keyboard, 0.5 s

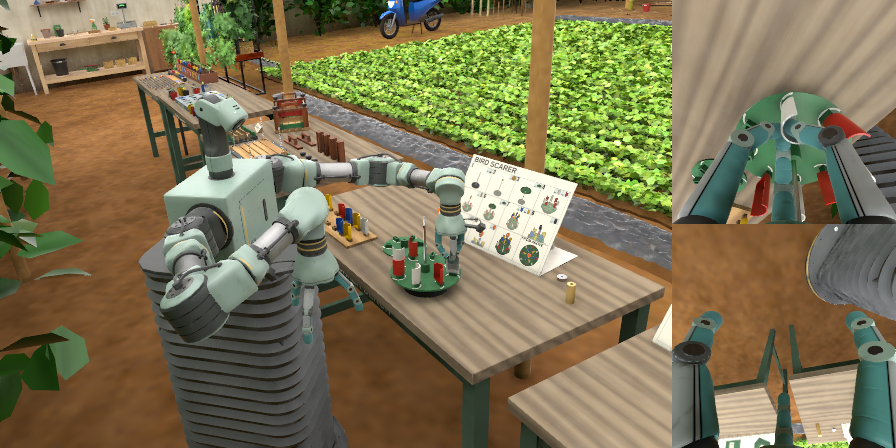R -91 664 998, 1 100 0, 28 0 96, 142, tips 0 -82 147, 71 41 147, -71 41 147. L 271 837 1500, 1 100 1, -2 1 -100, 0, tips 0 8 146, 2 -5 145, -5 -4 145. Base. Camera 942, -4 42 91, 100 9 0

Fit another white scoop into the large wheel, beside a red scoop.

L> z13 thumb 0 15 4 index 18 -10 7 middle -15 -8 6
